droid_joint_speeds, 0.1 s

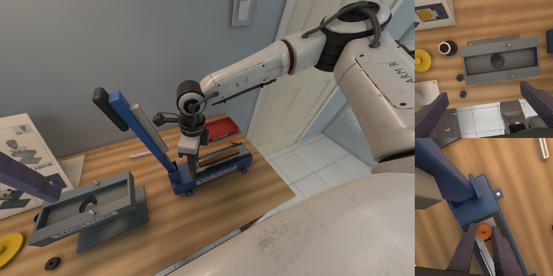R joints 109 29 -116 110 -78 67 17, 406 -97 95, -1 5 -100, 84 -54 -3, 26. L joints 117 61 -88 122 115 -104 65, 340 250 272, 0 0 -100, 0 -100 0, 128. Torso joints 328. Base. Head -24 47. Camera 143 -32 517, 62 -28 -73, -41 -91 0

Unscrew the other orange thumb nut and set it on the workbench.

[0.02, -0.01, -0.03, 0.00, 0.02, -0.03, -0.01, 0.68, 0.00, -0.01, 0.00, 0.00, 0.00, 0.00, 0.00, 0.00, 0.001, 0.000, 0.000, 0.00, 0.00, 0.00]
